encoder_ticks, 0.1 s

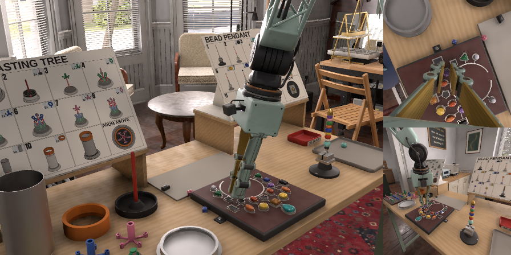R joints 26 26 120 22 35 -104, 628 -213 67, 10 18 -98, 86 -50 0, 15. Torso joints 33. Base. Camera 7 457 559, 72 -60 -34, -65 -76 -2
2345,2347,3414,2294,2444,868,15,33,0,0,2048

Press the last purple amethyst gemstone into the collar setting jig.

2345,2351,3414,2298,2439,864,9,33,0,0,2048
